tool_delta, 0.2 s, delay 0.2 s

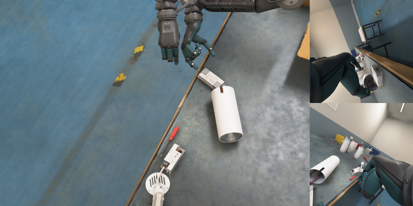R -21 1180 821, 7 93 -37, -6 -36 -93, 0, tips 21 44 80, 17 48 125, 6 43 75, -10 40 66. L 78 1281 891, 59 33 -74, 79 -3 62, 44, tips 15 -6 124, 15 -87 125, 7 -44 74, -10 -40 66. Base. Camera 1352, -7 87 49, 100 8 0

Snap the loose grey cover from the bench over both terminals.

R494503497500500500500t500500500i500500500m500500500r500500500 L479516475500500500501t500501500i500499500m500500500r500500500 B500500500
